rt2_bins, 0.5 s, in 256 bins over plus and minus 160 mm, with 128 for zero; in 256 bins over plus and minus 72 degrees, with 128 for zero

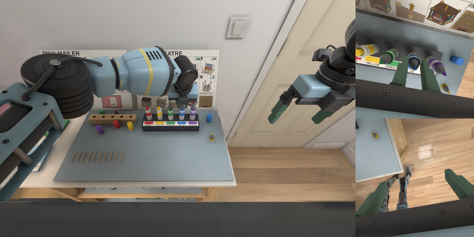R 390 -313 1096, 1 0 -100, 0 -100 0, 110. L 600 -20 937, 26 0 -97, -1 -100 0, 23. Base. Head 0 50. Camera 140 0 1395, 64 0 -77, 0 -100 0

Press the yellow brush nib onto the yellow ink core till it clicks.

0 128 128 128 128 128 128 0 128 128 146 128 128 128 184 128 128 128 128 128
